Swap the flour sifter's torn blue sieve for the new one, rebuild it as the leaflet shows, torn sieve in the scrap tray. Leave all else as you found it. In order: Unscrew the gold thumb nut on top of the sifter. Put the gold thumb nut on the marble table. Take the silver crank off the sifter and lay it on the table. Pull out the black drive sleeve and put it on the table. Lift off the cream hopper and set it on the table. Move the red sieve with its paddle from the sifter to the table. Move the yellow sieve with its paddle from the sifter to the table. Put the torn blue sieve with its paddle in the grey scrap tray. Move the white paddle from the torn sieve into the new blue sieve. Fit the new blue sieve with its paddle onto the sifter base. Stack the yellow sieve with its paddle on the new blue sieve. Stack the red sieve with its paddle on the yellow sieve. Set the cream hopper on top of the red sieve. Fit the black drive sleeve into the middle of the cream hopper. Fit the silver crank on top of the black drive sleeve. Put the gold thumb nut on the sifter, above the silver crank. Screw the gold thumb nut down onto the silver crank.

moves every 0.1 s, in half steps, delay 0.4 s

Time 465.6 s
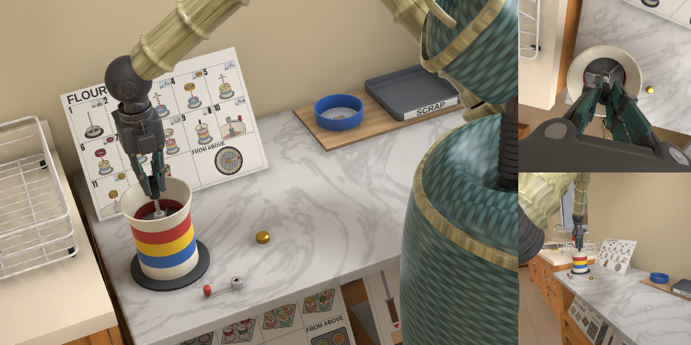C535 R422738597500600500593500536017e525618595

hold
R499500498
hold
R510500499
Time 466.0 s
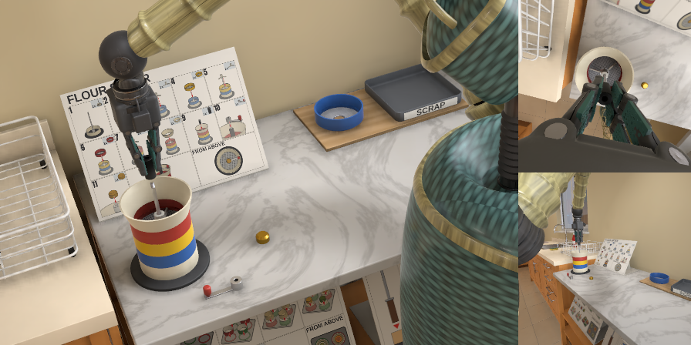C535 R422729597500600500593500536017e528616595

R528498497
R552504493
R577516489e549472507
R589530489e554474509
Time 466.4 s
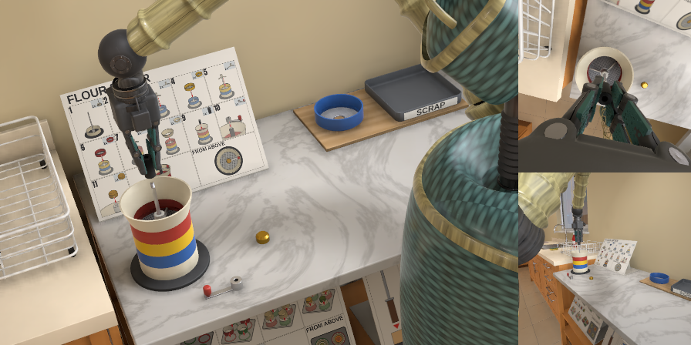C535 R422730597500600500593500536017e528616595

R592542490e547478508
R589554489e536484507
R583560489e525490506
R566572490e504502505
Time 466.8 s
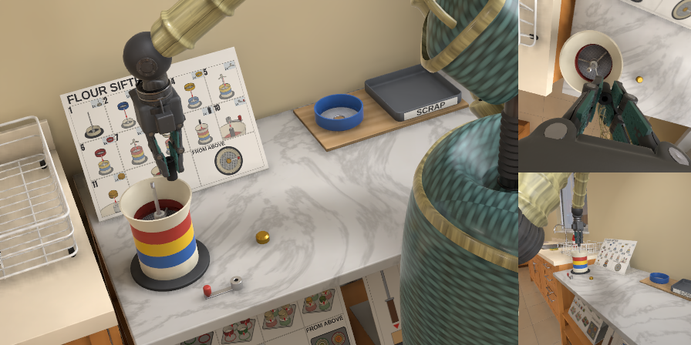C535 R437733595499600500593501536017e538610595

R545586496e477516506
R528598497e455526504
R522604497e444534502
R520602497e441536499
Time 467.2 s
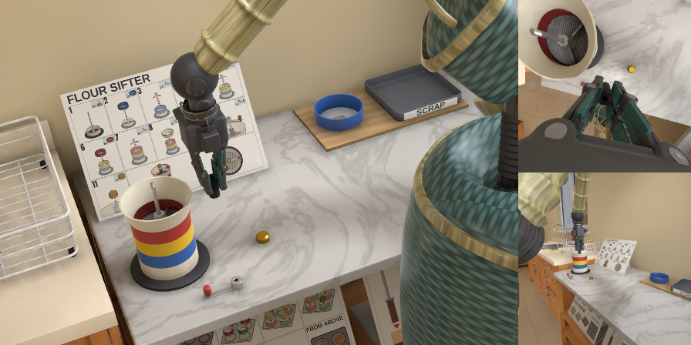C535 R455747592499600500593500536017e543608597

R518596496e438540498
R514588497e441538494
R508572499e449534494
R504552499e463528496
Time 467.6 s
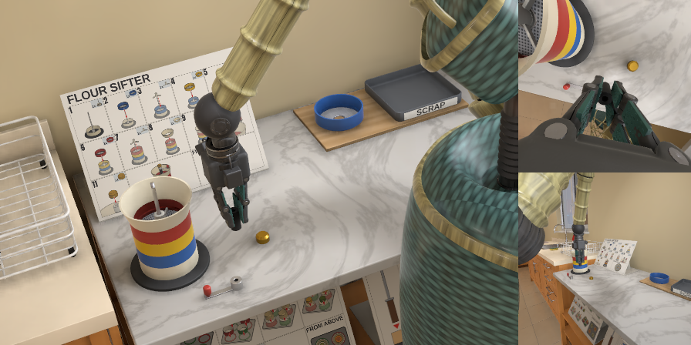C535 R461769592500600500593500536017e532615598

R501532497e473518496
R500518500e486510496
Re494504500
hold
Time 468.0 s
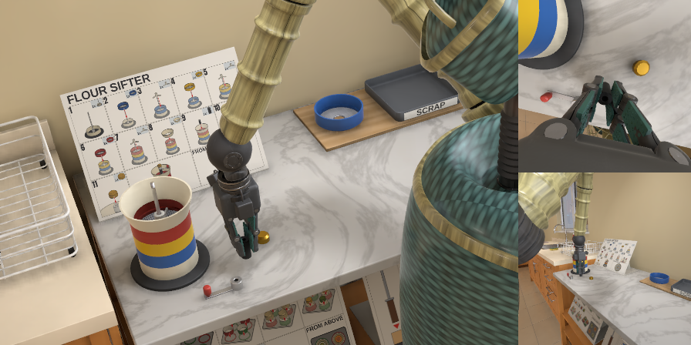C535 R463786591500600500593500536017e521623597

hold
hold
R500500500500498500525
hold
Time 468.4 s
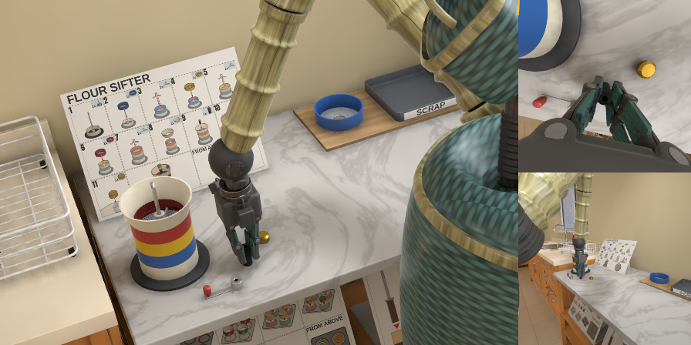C535 R463788592500600500593500536017e519625597

hold
hold
hold
hold
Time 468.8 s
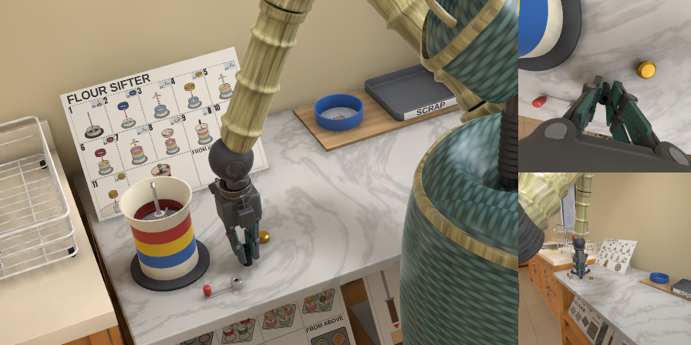C535 R463788592500600500593500537017e519625597

hold
hold
R501490497
R501472497
R497446499500502500488
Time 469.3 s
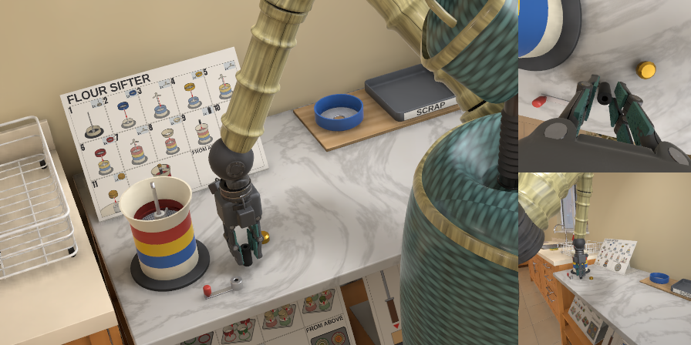C535 R463788592500600500593500537043e519625597

R494424500e551462502
R487410500501500497500e560460503
R483402499e559462499
R478400499501500497500e554464497
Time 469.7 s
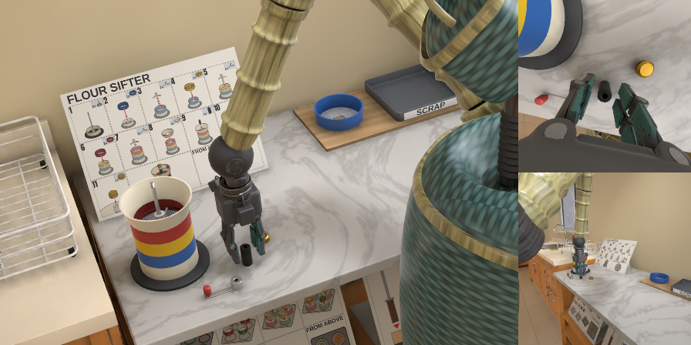C535 R463784591500600500593500537042e523621597

R478400499501500496500e549468494
R470404498501500496500e535474490
R457410498502500493500e515484487
R438422498503500491500e485496482
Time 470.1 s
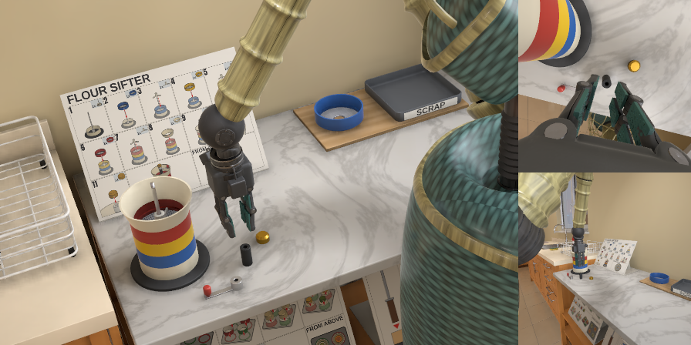C535 R460764591501600501593499536030e536612596

R423438496504500488500e458508476
R412454496504500488500e437520470
R403468494504500488500e424532468
R399480496506500487500e411542469
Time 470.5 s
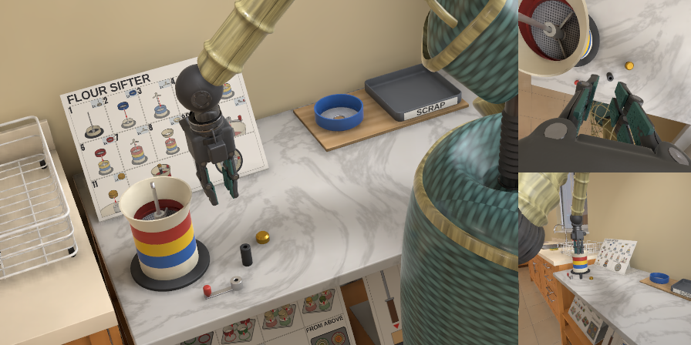C535 R452743591505600502593495537030e540608593

R399492496506500487500e406552466
R397498494506500487500e404562465
R394500493506498487500e401570463
R410518494505498490500
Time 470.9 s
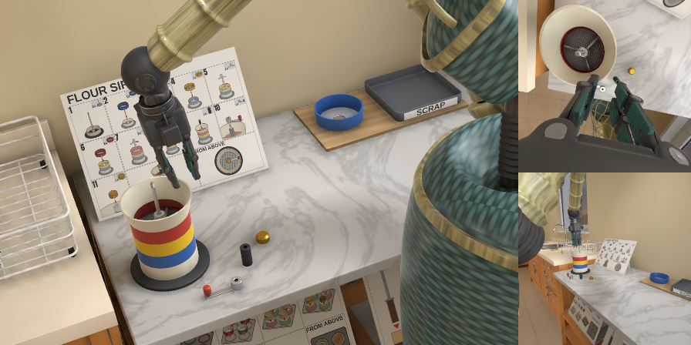C535 R433733591514599505592485536030e524614587

R435550496504500492500
R460564499503500495500
R478556499
R493536498503500501500
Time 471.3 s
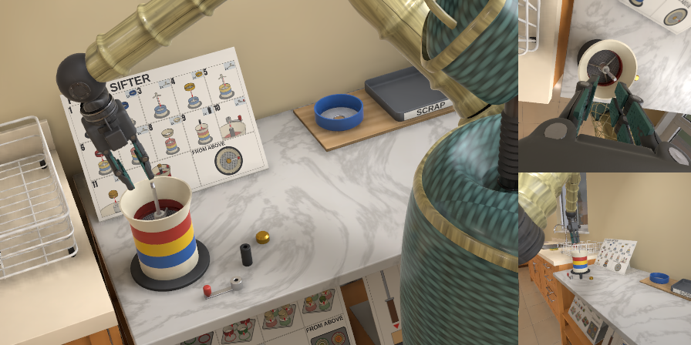C535 R411732590524597509590475536030e504628580

R499516498
hold
hold
hold
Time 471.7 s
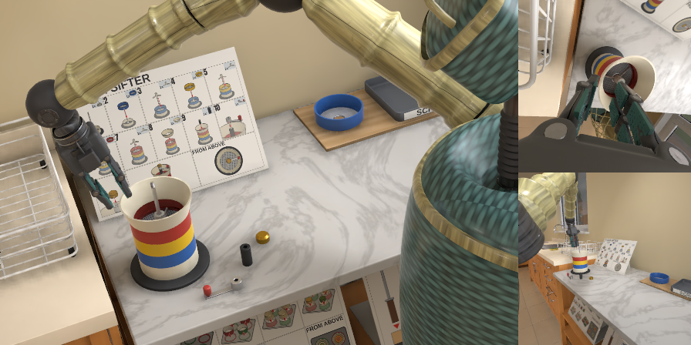C535 R403743590528596510589471535030e496637578

hold
R504512501
R507526502e497510511
R508536506
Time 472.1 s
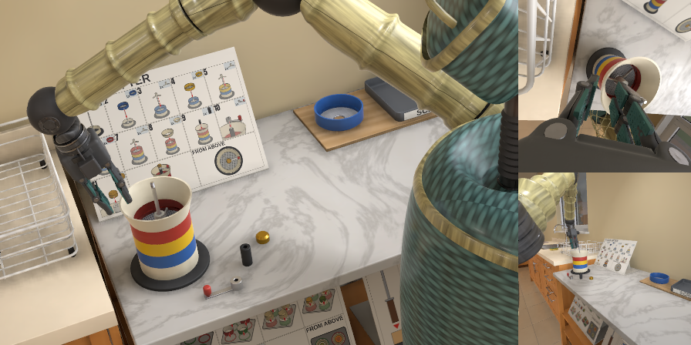C535 R403745590527596511589471535030e495638578

R510536505
R511532503
R509526501
R504516501
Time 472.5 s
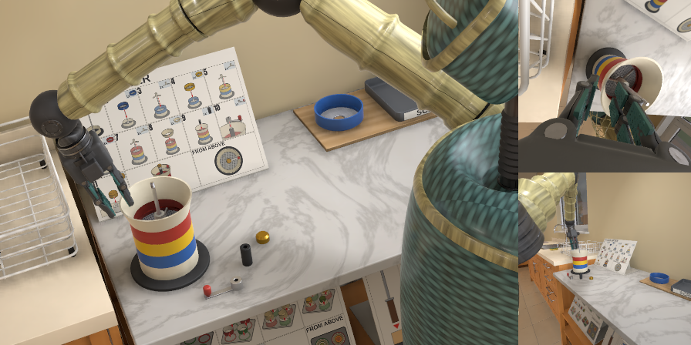C535 R404748590527596511589471535030e495639579

hold
hold
R499498498500500500470
hold
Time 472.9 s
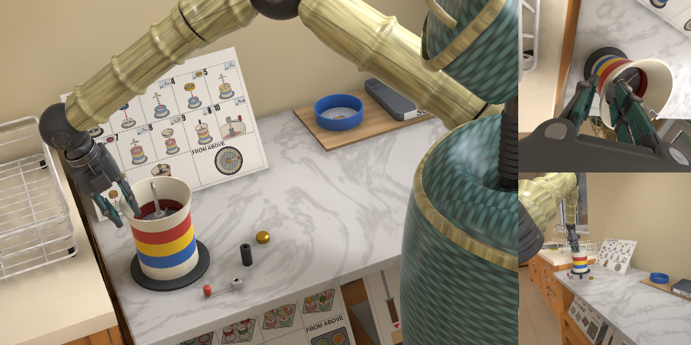C535 R406755591527596511589471535030e494641580

R500500500
hold
R502498499
R502484499
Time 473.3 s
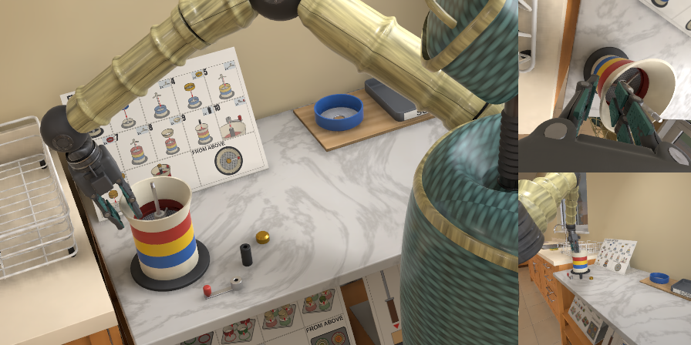C535 R406755591527596511589471535022e494641580

R500466500
R500444500
R500428500e518472498
R500422500e521472499
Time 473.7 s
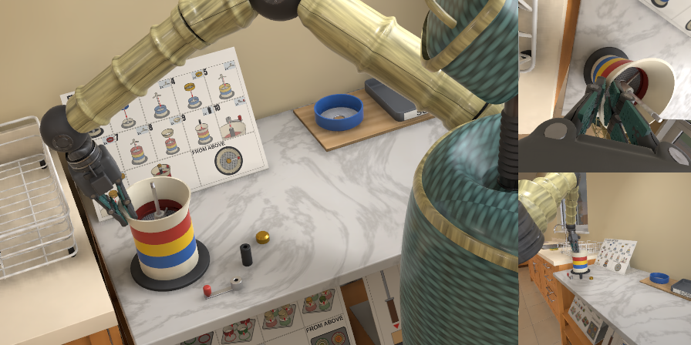C535 R406755591527596511589471535010e495640580

R500426500e520474496
R499440498
R499458498
R500480500
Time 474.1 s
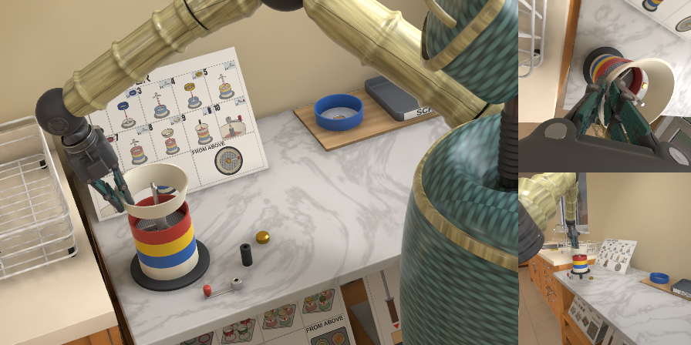C535 R406742591527596511589471535010e499634579

hold
R500500500
hold
R503498501
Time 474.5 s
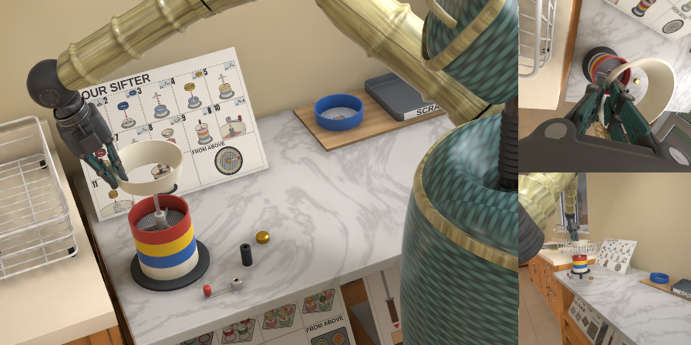C535 R406730591527596511589471535010e502630578

R518498509
R536496520
R561494532
R580492543e558460535
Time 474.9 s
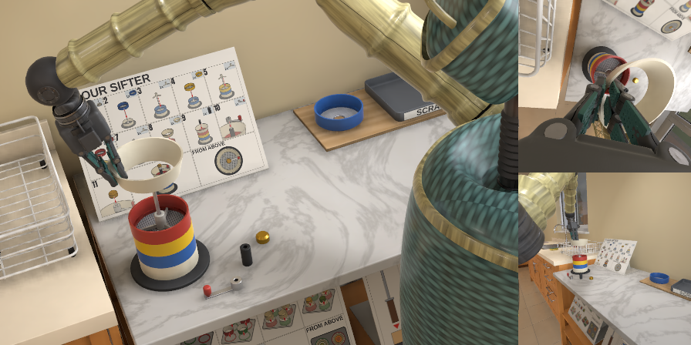C535 R406730591527596511589471535010e502630578

R591496550499500498500e565460542
R591506552e563466538
R585526547e552478535
R580546543e541488535
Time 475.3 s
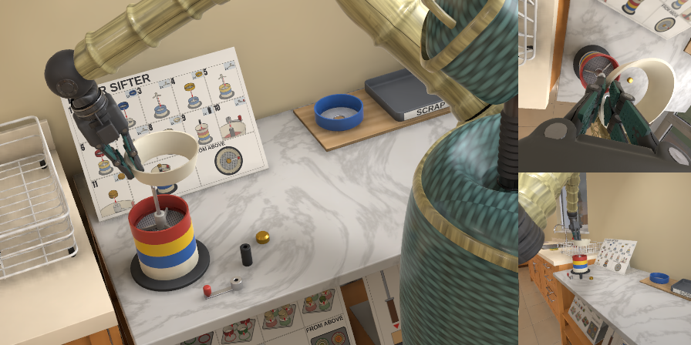C535 R418730597526596511589471535010e511623583

R575558542e532496533
R573562541e528500533
R575562540e526502533
R574562538e525504532
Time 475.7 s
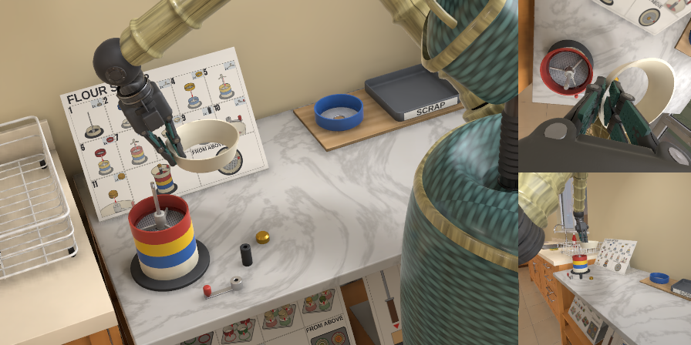C535 R437735608527596511589471535010e523617591

R574562538e523506530
R572562539e521508531
R573562541e519510532
R575562540e517512532
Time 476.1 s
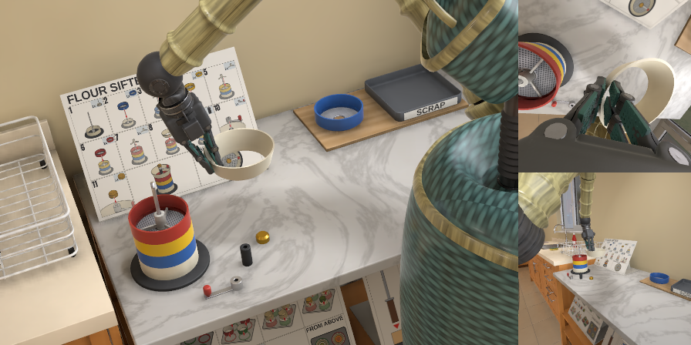C535 R454750617527596511589471535010e530618599

R574562538e516514530
R572562539e514516529
R570564538e510520528
R565564535e503522528
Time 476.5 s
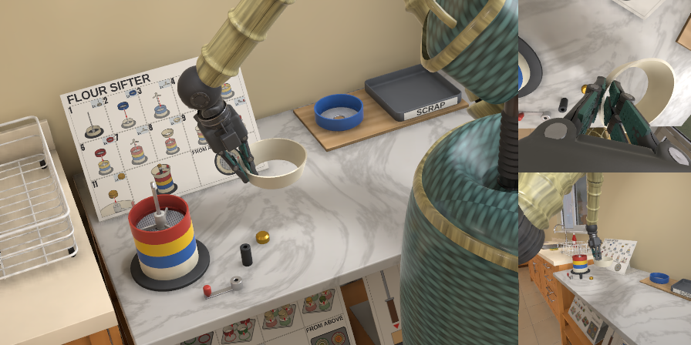C535 R470764626527596510589471535010e534620606

R544560523e490526520
R522554509e477528514
R507540502e477524506
R500526500e482516502
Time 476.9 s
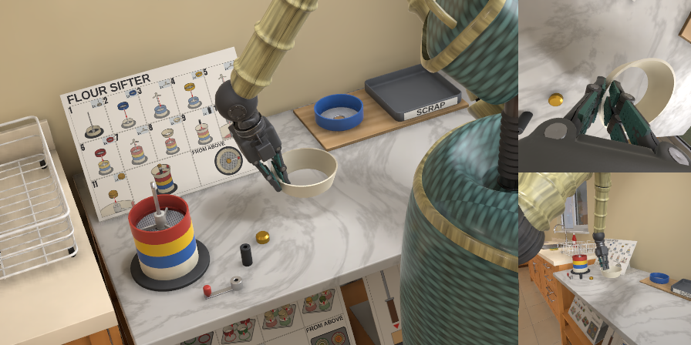C535 R485779634527596510589471535010e537625613

R499512498e490508501
hold
hold
hold
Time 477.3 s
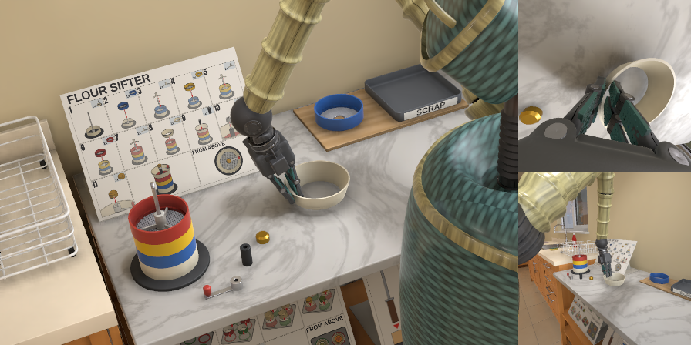C535 R488788636527596511589471535010e533630616

R500498500500500500520
hold
hold
hold
R495490497
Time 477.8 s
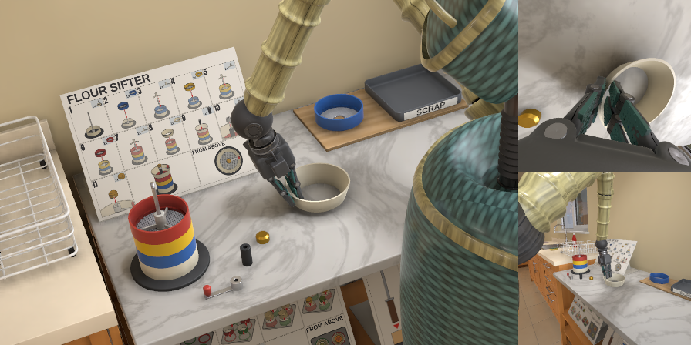C535 R488789636527596511589471535010e532630616

R492474496
R485450492
R479426488e533462485
R464420480499500503500e532464483
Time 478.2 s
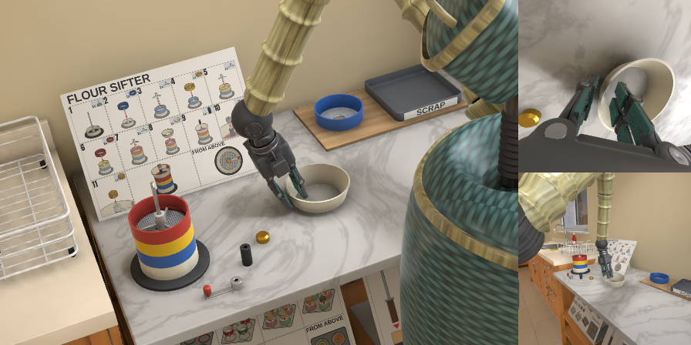C535 R488789636527596511589471535030e532630616

R444430470497500505500e516474480
R428440461498500507500e502482480
R425444458498500507500
R425442458496500508500
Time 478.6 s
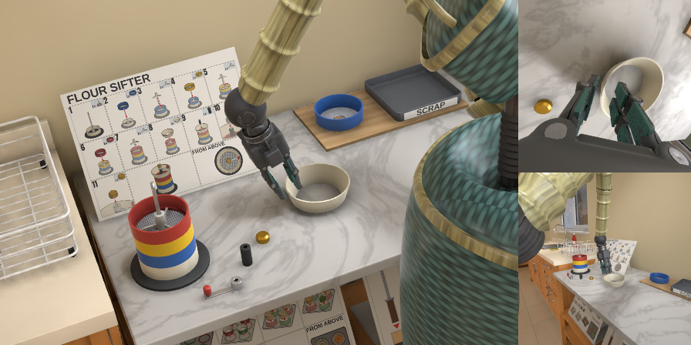C535 R484776634526596511589471535030e538622612

R427440457496500508500
R427440459496500508500e494490483
R425442458496500508500e494494487
R425444458496500508500e490496484
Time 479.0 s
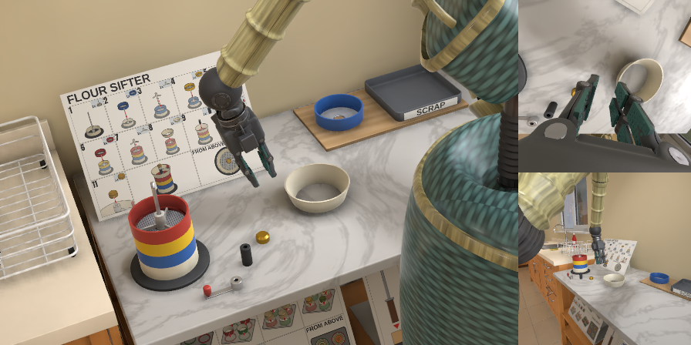C535 R469762625522597509590477536030e538618607

R425442458496500508500e487494481
R427442457496500508500e485494480
R427442457497500509500e483496480
R424454456497500509500
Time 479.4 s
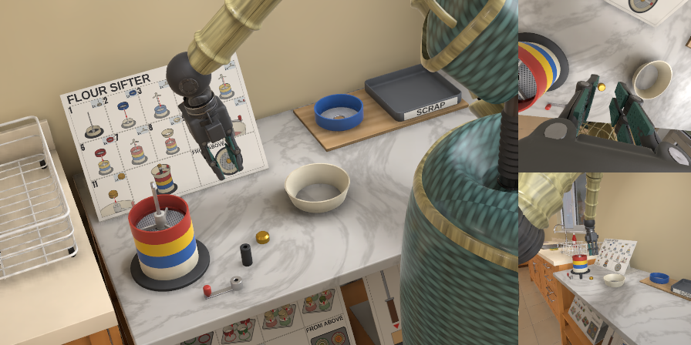C535 R452749616516598507592483536030e535617603

R417472454497500509500
R412490451495500510500
R409498450495500510500e451528485
R417512454497500509500e449534486
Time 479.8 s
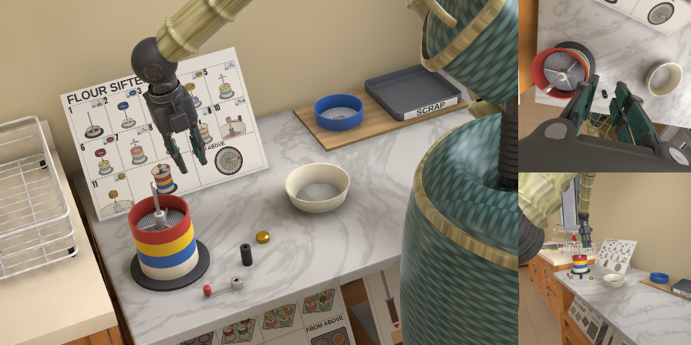C535 R436736607510599504592489537030e531616598

R432530462497500509500e449534487
R453552474e458534495
R479574488e465534503
R497578499
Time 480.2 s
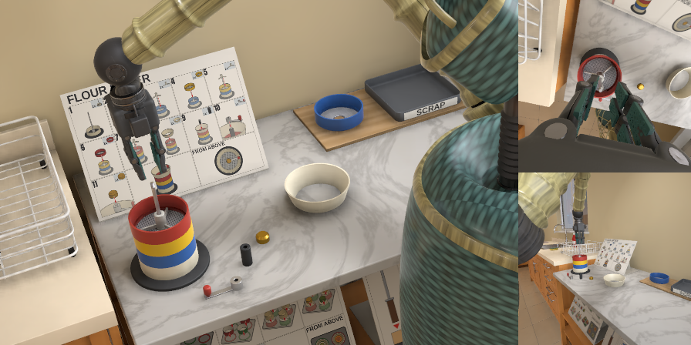C535 R417734596504600501593496537030e519622593

R503560503
R502534499
hold
R500502500
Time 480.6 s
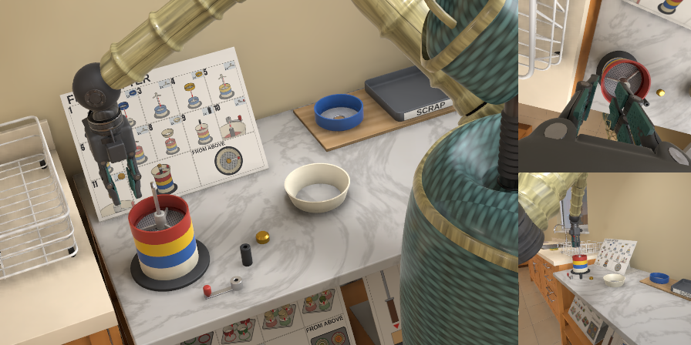C535 R408747592501600500593499536030e511629593

hold
hold
hold
R499510498
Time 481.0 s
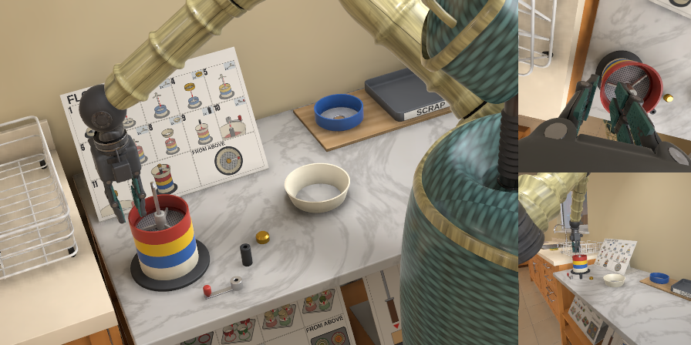C535 R408753592500600500593500537030e509631593

R499522498
R497534499
R498536501
R500532500
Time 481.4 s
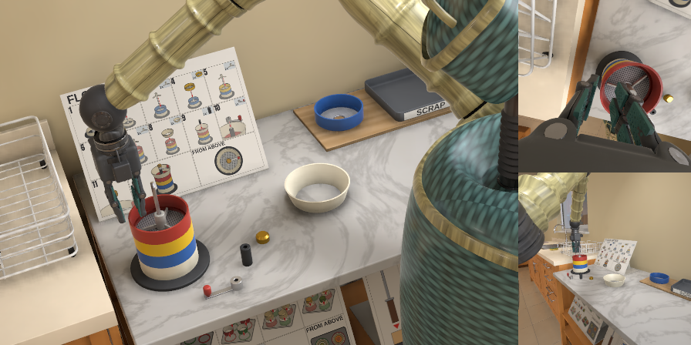C535 R408754592500600500593500537030e509631593

R502524499e494514508
R499512498
R500504500
hold
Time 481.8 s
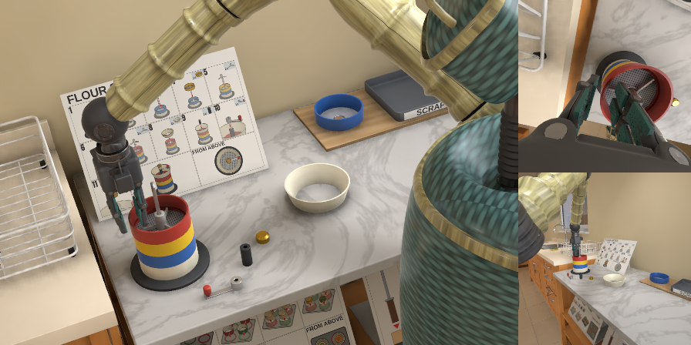C535 R408761592500600500593500536030e506635593

R500500500500500500470
hold
hold
hold
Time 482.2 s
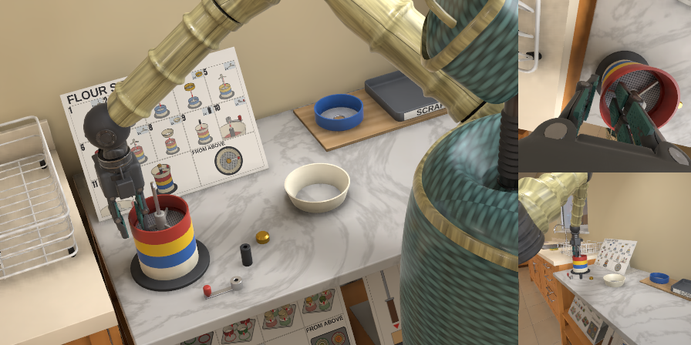C535 R408763592500600500593500536030e506636594

R501498497
hold
hold
R500500500
R500496500
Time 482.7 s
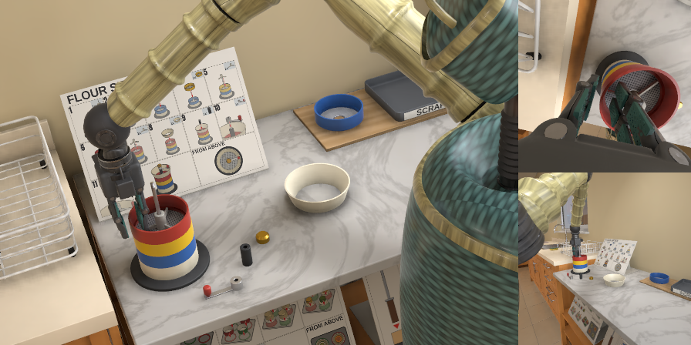C535 R408763592500600500593500536018e506636594

R500484500
R500468500
R500448500
R500430500
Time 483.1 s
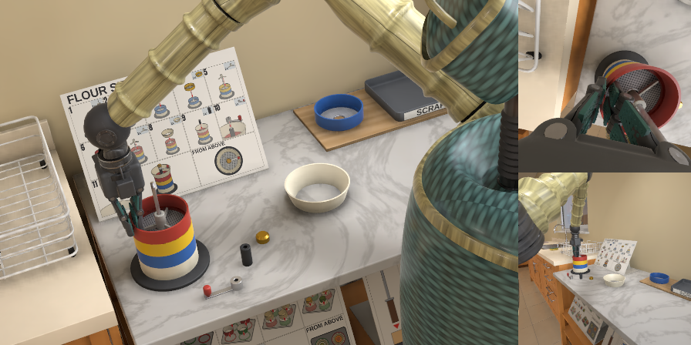C535 R408763592500600500593500536008e506636594

R499420498e528468497
R499418498e529468499
R500422500e526470496
R500426500e523474492
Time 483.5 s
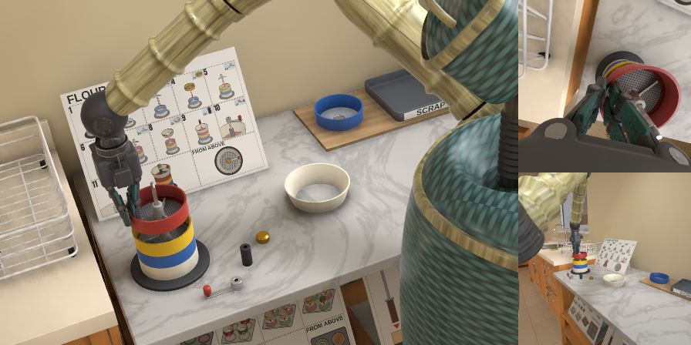C535 R408753592500600500593500536008e509631592

R501446497
R500460500
R500480500
hold
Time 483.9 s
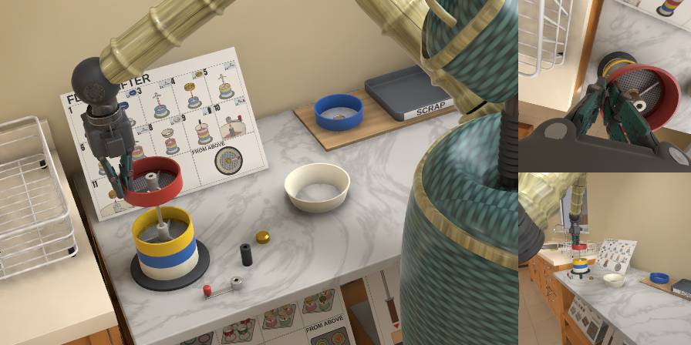C535 R408736592500600500593500537008e515624592

hold
R511498513
R525496530
R540496550
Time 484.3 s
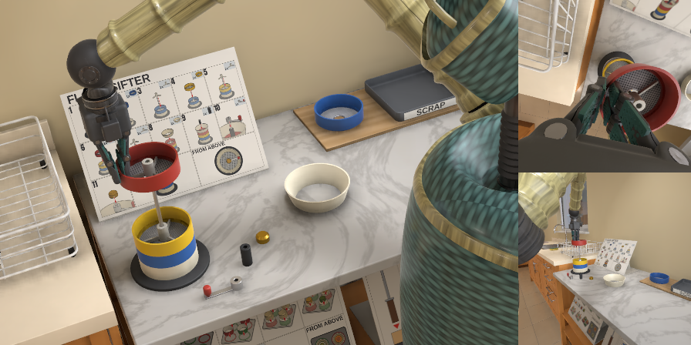C535 R408730592500600500593500537008e517622591

R551500565e546492542
R557514569e546498550
R556534568e538504544
R547558558e522514539
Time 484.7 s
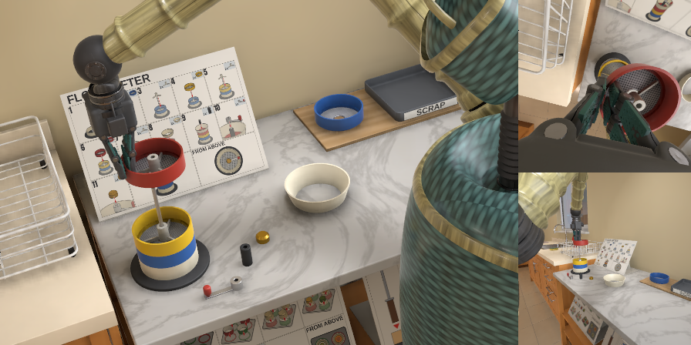C535 R413730598500600500593500537008e521621594

R537574549e508522535
R535582543e501526534
R535580541e500528532
R535580543e498530530
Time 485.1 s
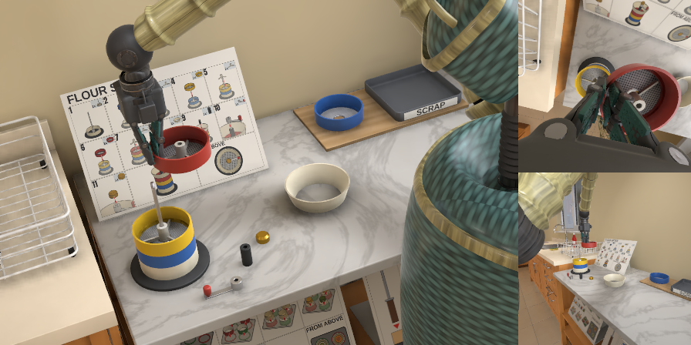C535 R425737612500600500593500537008e530622604

R533582542e498532530
R532584540e496536531
R532584538e493538530
R531582536e491538528
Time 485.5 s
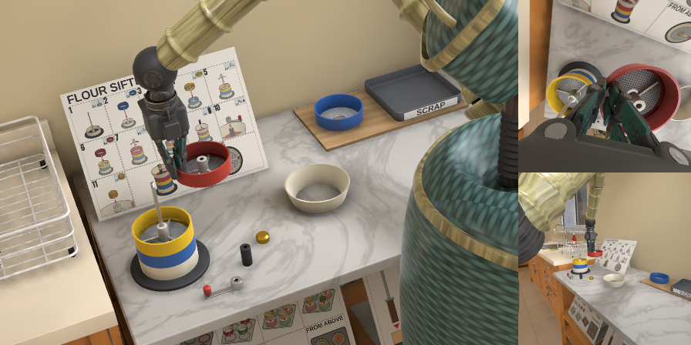C535 R433756622500600500593500537008e529628612

R527580529e489538525
R517568520e484536516
R507552508e484528508
R501536502
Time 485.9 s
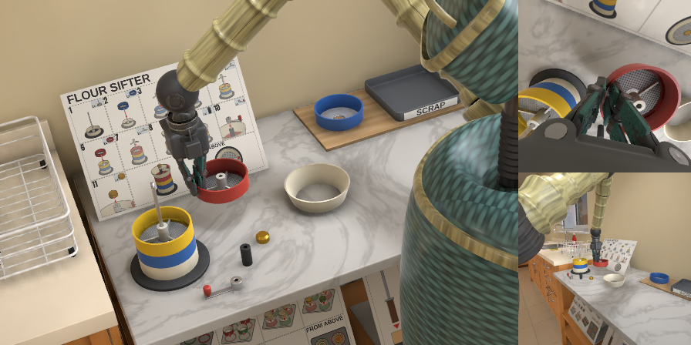C535 R439775631500600500593500537008e528637619

R499524498
R500512500
R502502499
hold
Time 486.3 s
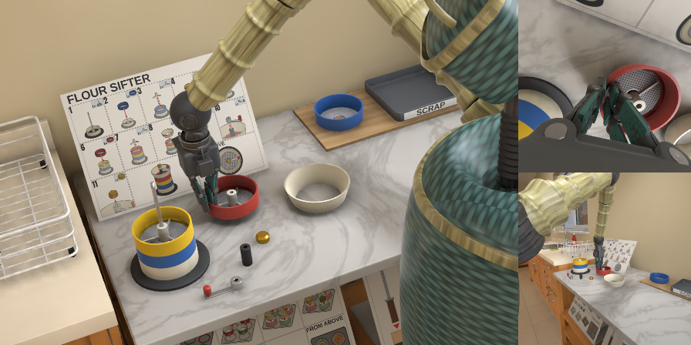C535 R442787633500600500593500536008e525644622

hold
R500498500500500500522
hold
hold
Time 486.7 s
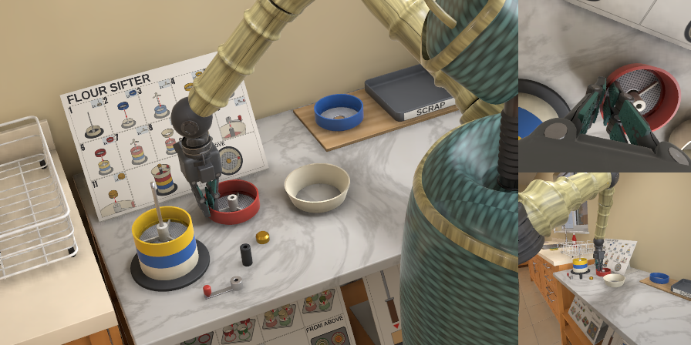C535 R442789633500600500593500536008e524645622

hold
R499496498
R499482498
R497460499
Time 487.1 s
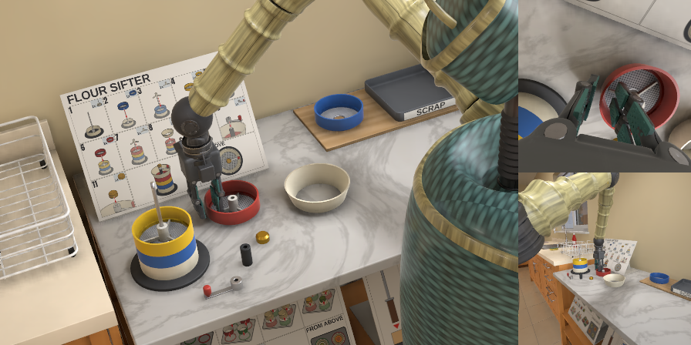C535 R442789633500600500593500536030e524645622

R492436490
R484420478e520460483
R474412467e516458478
R468412460e509460472
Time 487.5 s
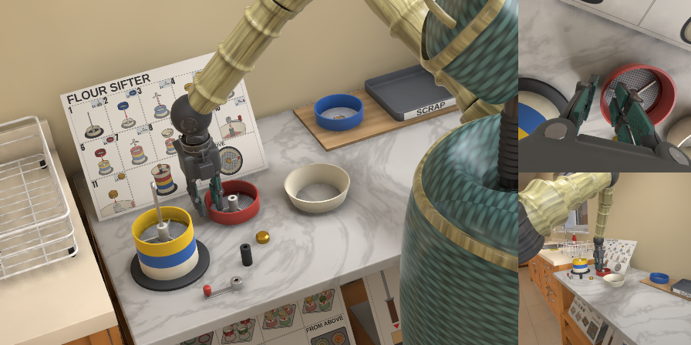C535 R442785633500600500593500536030e526642621

R465416457e504462467
R461414452e501464464
R462418449e498468463
R461420448e496472463
